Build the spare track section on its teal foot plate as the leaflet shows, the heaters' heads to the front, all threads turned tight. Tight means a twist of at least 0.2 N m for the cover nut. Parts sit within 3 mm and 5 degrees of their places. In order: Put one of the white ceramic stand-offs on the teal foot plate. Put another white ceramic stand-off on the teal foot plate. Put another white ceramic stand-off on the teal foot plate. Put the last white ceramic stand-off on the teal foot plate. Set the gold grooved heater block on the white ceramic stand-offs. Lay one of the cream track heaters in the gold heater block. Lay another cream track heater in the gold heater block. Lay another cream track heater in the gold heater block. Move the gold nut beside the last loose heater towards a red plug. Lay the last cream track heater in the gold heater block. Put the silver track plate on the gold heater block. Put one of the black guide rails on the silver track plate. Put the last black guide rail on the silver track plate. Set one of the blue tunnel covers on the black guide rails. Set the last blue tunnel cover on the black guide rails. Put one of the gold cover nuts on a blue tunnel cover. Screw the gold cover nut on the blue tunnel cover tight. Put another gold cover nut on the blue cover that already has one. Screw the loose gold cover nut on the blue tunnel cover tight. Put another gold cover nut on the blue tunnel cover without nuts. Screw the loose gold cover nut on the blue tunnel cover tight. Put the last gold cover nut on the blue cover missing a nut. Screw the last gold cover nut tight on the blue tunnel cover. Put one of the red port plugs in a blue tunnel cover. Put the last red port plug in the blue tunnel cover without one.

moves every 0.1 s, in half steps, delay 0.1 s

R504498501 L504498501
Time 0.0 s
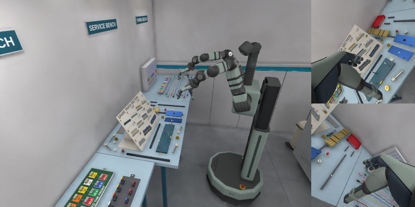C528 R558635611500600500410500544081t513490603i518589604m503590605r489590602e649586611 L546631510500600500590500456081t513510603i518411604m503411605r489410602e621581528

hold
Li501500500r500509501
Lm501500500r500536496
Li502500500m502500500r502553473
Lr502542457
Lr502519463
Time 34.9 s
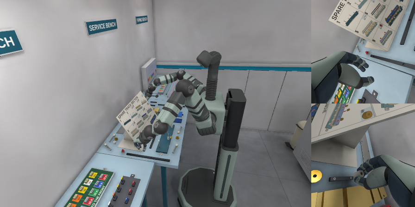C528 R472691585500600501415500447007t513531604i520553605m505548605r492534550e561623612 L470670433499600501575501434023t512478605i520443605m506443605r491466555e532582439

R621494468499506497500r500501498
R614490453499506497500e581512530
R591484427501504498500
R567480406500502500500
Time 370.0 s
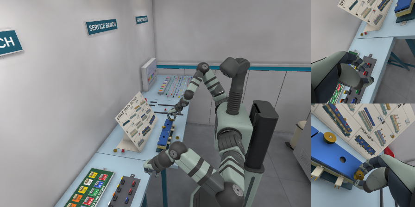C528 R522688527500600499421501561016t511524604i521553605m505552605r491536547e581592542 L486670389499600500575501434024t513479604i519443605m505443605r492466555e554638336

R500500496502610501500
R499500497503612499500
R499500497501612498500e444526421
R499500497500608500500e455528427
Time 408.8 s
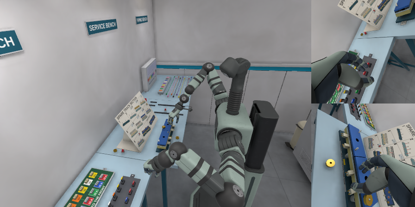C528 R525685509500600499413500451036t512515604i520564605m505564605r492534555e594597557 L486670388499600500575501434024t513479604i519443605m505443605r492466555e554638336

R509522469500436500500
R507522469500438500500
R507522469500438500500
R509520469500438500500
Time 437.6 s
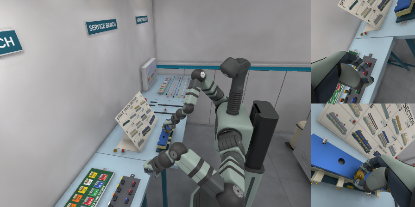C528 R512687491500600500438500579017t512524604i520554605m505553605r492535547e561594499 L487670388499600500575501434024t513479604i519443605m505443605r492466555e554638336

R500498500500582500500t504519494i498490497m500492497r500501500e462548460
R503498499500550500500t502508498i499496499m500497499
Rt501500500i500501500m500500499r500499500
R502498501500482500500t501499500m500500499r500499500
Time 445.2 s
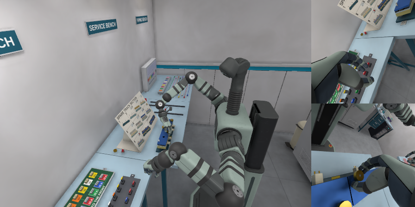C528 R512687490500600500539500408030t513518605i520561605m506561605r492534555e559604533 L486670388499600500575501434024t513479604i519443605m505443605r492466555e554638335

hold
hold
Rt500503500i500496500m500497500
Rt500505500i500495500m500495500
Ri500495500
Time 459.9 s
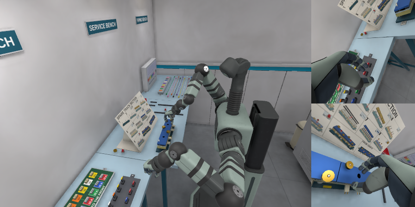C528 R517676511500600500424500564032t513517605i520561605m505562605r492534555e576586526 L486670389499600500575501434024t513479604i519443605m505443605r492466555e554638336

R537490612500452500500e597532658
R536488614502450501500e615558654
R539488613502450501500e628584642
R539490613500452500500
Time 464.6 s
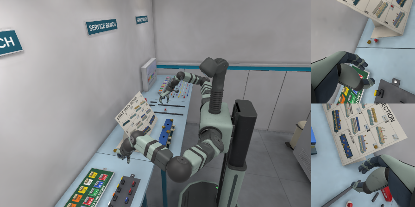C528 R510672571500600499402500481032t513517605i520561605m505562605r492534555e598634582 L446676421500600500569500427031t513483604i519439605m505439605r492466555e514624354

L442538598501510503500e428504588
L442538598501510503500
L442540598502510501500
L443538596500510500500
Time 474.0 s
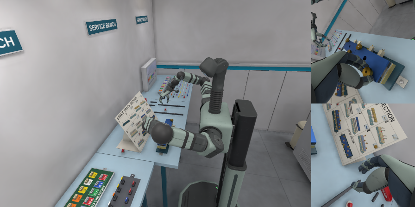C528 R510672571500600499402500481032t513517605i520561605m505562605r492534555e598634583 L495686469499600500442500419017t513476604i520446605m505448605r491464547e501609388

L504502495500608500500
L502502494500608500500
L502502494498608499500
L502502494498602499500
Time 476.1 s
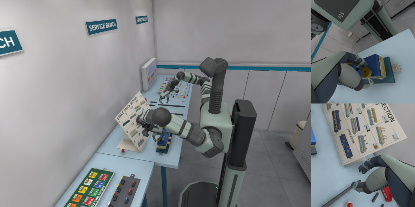C528 R510672571500600499402500481032t513517605i520561605m505562605r492534555e598634582 L495687469500600500408500460031t513483604i520439605m505439605r492466555e501604406

L503498499500388500500
L501498498500388500500
L500498500499386502500e519494454
L500498500499386502500
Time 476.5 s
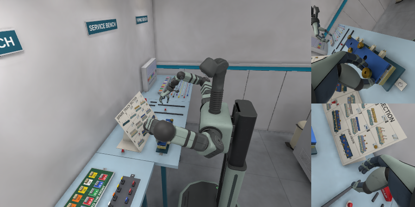C528 R511672571500600499402500481032t513517605i520561605m505562605r492534555e598634582 L495686469500600500480500402031t513483604i520439605m505440605r492466555e505605384

L500500500502390501500
L500500500502398501500
L500498500500406500500e528442590
L500498500500410500500e533446611
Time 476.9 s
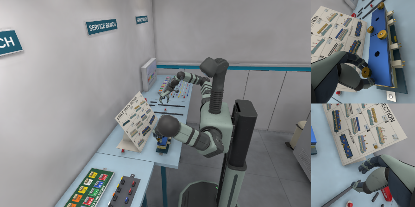C528 R511672571500600499402500481032t513517605i520561605m505562605r492534555e598634583 L495687469500600499556499417031t513483604i520439605m505440605r492466555e510595395

L501498498501410503500
L501498498501406503500
L501498498500396500500e559482633
L501500498500390500500
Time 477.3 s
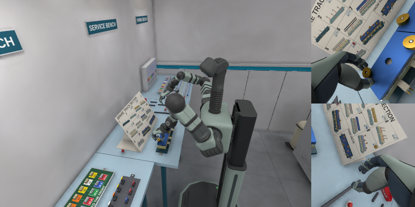C528 R510672571500600499402500481032t513517605i520561605m505562605r492534555e598634582 L495687469500600499593500463031t513483604i520439605m505440605r492466555e519587416

L501500498502386501500
L501500498502392501500t500498500i500502500m500502500
L503500499502410501500t500495500i500505500m500505500e497532559
L501500496500434500500i500505500e476536536
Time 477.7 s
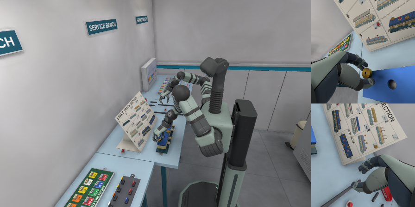C528 R511672571500600499402500481032t513517605i520561605m505562605r492534555e598634582 L495687469500600499586500551028t513482604i520441605m505441605r492466555e526591441

L501500496500466500500t500496500i500505500m500505500
L501500496500490500500t500496500i500505500m500505500
Lt500501500i500505500m500499500
L503498497t500499500i500502500m500501500
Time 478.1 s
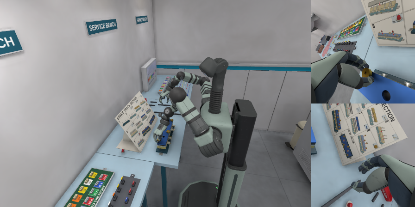C528 R510672571500600499402500481032t513517605i520561605m505562605r492534555e598634582 L495687469500600500572500570020t513478605i520446606m505445606r492466555e524594443

L503500497500510500500t501491498i499504499m500505498r500500499
L503500499500536500500t501485496i498506497m500508497r500500497
L501498498500564500500i498507497
L501498496500590500500t500486496r500500498e488476440
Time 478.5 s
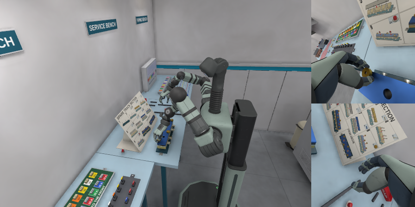C528 R510672571500600499402500481032t513517605i520561605m505562605r492534555e598634582 L495687469500600499584500555018t513477604i520447605m506446605r492466553e524591439

L501498496501606498500i499507498m499507497r500500498
L501498496501612498500t500484495i499508498m499508497r500500498
L501498496502610501500t500482494i499509497m499509497r500500498
L501498496502600501500t500480493i499511496m500510496r500500498e437528367
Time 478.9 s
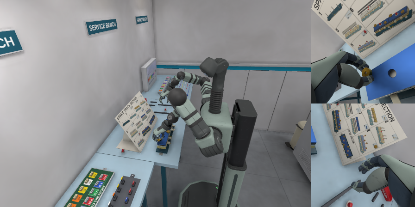C528 R511672571500600499402500481032t513517605i520561605m505562605r492534555e598634582 L495687469501600499599499489018t514477604i520447605m505446605r492466551e520588424

L501498496500592500500r500499498
L500500496500590500500r500499498
L501498496501590498500i498510497
L501498498501594498500
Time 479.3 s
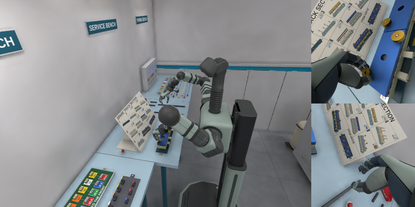C528 R510672571500600499402500481032t513517605i520561605m505562605r492534555e598634583 L495687469500600499561500421017t514476604i521447605m505446605r492465548e506600390

L499500497501602498500t499481493r500499499
L499498497501610498500
L499498497500614500500e477528511
L499500497500614500500
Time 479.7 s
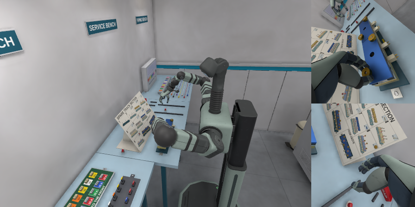C528 R511672571500600499402500481032t513517605i520561605m505562605r492534555e598634583 L495686469499600500487500401017t514476604i520447605m505446605r492464547e502609383

L499498497501612498500
L499498497501612498500
L500498500500614500500
L500498500500614500500
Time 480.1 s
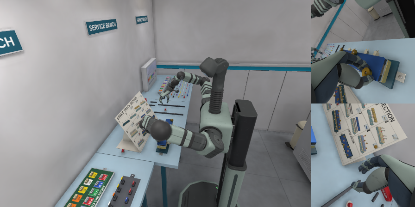C528 R510672571500600499402500481032t513517605i520561605m505562605r492534555e598634583 L495686469499600501417500445017t514476604i520447605m505446605r492464547e499606402

L500498500498614499500
L500498500498608499500
L500498500500590500500
L501498498499566502500t499487497i499507498m500507498
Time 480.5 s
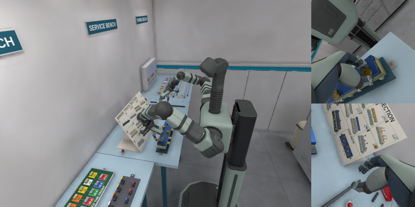C528 R510672571500600499402500481032t513517605i520561605m505562605r492534555e598634582 L495687469501600501403500523017t514476604i520447605m505446605r492464547e508600430

L501498498499536502500t500497499i500502499m500502499
L501498498497504501500t500501500i500499500m500499500
L501498498500468500500e481506476
L501498498500436500500i499499500m500499500
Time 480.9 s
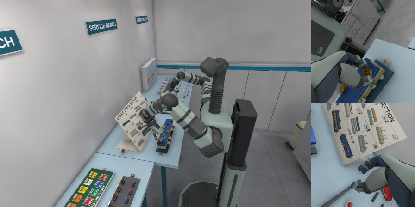C528 R511672571500600499402500481032t513517605i520561605m505562605r492534555e598634582 L495687469500600500409500542020t514478604i521446605m506445605r492464547e512599435

L501498498500410500500t500501500
L501500498500394500500t500504500i500497500m500497500e453518375
L501500496500388500500t499505500i500494499m500495499r500501503
L501498496500388500500t499503500m500496499r500502505
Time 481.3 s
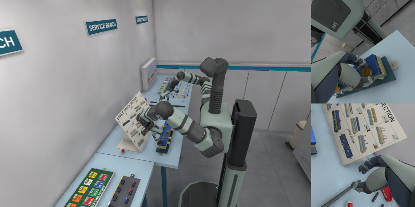C528 R510672571500600499402500481032t513517605i520561605m505562605r492534555e598634583 L495687469500600501404500471025t514480604i520443606m506442606r492464547e502602408

L503498499500388500500i500497500r500501506
L503498499500386500500r500501505
L503498499500386500500i500501500
L503498499500388500500r500500502e523490455
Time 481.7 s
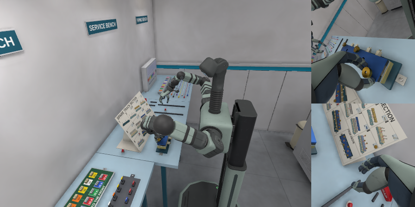C528 R511672571500600499402500481032t513517605i520561605m505562605r492534555e598634583 L495686469500600500460500408031t513482604i520438605m506439605r492466554e505602388

L500498500499388502500
L498498499499390502500e525464524
L500498500502398501500e523460553
L500498500502406501500
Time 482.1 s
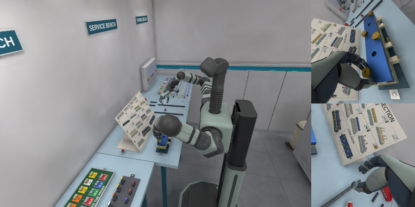C528 R511672571500600499402500481032t513517605i520561605m505562605r492534555e598634582 L495686469500600499532499405031t513482604i520439605m506439605r492466555e509598388

L500498500500410500500
L502500501500410500500
L503500499502406501500e552472629
L501498498502396501500
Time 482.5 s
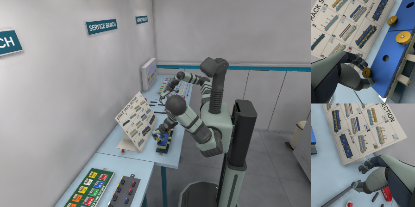C528 R510672571500600499402500481032t513517605i520561605m505562605r492534555e598634582 L495687469500600499585499447031t513482604i520439605m506439605r492466555e519586411

L499498497500388500500e546506616
L499498497500386500500e524524596
L501500498501400503500e489538569
L501500496501444503500e469534531
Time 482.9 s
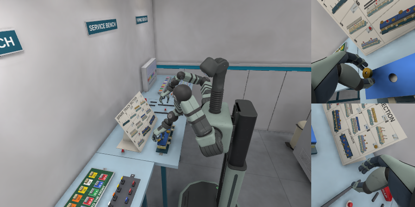C528 R511672571500600499402500481032t513517605i520561605m505562605r492534555e598634582 L495687469501600499597500526031t513482604i520439605m506439605r492466555e528587435

Le466524504
L502500494501492498500t500499500i500501500m500501500
L503500497500468500500t500496500i500504500m500504500
L503498499500452500500e512514537
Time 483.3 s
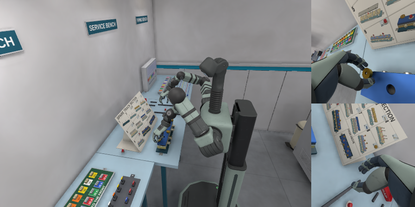C528 R510672571500600499402500481032t513517605i520561605m505562605r492534555e598634582 L495687469500600500586500551030t513482604i520439605m506439605r492466555e522592438

L502500501500466500500t499496500i500504500m500504500
Lt499496500i500504500m500504500
Li500504500m500499500
Lt500501500i499504500
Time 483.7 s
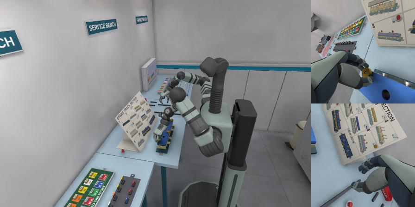C528 R511672572500600499402500481032t513517605i520561605m505562605r492534555e598634582 L495687469500600500572500570021t512478604i520445605m506443605r492466555e523594443

L501498496500508500500t501496499i499501500m500502500
L501498498500532500500t501488497i499504499m499506499r500500498
L503500499500562500500t501487497
L501498496500588500500t500490498r500500497
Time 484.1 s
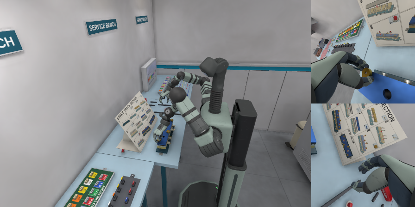C528 R510672571500600499402500481032t513517605i520561605m505562605r492534555e598634582 L495687469500600499579500561019t513477604i520446605m505444605r492466555e524593441

L500498494500604500500t499489497i499505498m500505498
L500500496500610500500t499487496i499506498m500506498r500500498e461488398
L500500496501610498500t499484495i499507498r500500498
L500498496503602499500t499483494i499508498m500507497r500500498
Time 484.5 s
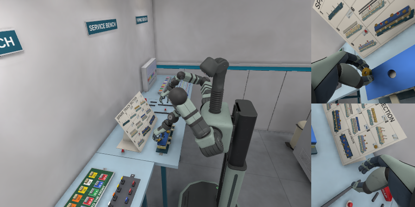C528 R511672571500600499402499481032t513517605i520561605m505562605r492534555e598634582 L495687469500600499598499481017t514476604i520447605m505445605r492466551e517589418

L500498496502594501500t499481493i499508497m500508497r500500498
L500500496500592500500r500500498
L499500497500590500500t498482494r500499498
L497498497502592501500e466572402
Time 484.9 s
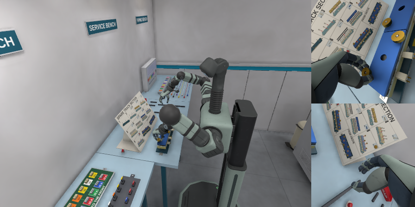C528 R511672571500600499402500481032t513517605i520561605m505562605r492534555e598634582 L496687469500600499562499421017t514475604i520447605m505445605r492466549e507600390

L499498497502600501500
L498500499501610498500
L496498499501614498500t498482493r500499499
L496498499501614498500
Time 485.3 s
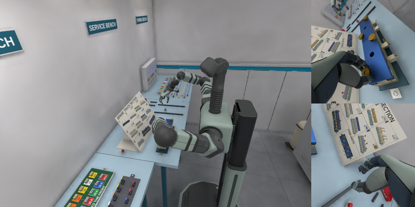C528 R510672571500600499402500481032t513517605i520561605m505562605r492534555e598634583 L495686469500600500489500401017t514475604i520447605m505445605r492465548e502609383

L498500499500614500500
L498498499500614500500
L500498500501614498500
L499498502501612498500
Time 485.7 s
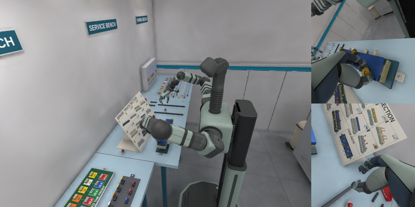C528 R510672571500600499402500481032t513517605i520561605m505562605r492534555e598634583 L495687469499600500424499435017t514475604i520447605m505445605r492464547e499607396

L499498502500612500500
L501498503500610500500t497482494
L502498501500594500500
L502498501498572499500t497487496i499506498m500506497
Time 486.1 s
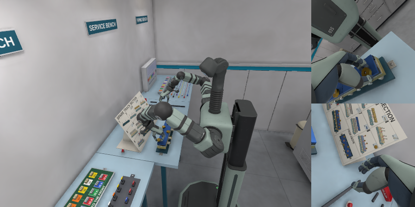C528 R510672571500600499402500481032t513517605i520561605m505562605r492534555e598634582 L495687469500600501401500512017t514475604i520446605m505445605r492464547e505601424

L502498501498540499500t499496499i500502500m500502500
L502498501500508500500t501500500i500499500m500499500
L503498499500472500500e484504475
L503498499500438500500t499501500i500499500m500499500
